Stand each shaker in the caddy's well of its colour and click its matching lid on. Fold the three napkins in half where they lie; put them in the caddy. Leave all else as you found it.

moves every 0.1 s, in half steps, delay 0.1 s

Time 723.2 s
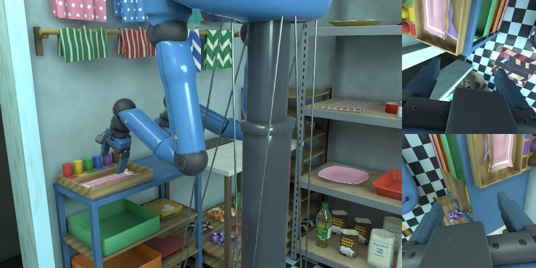C514 R456610617469591529434458562093e548587603 L419611577470591529566542438094e492585510

done
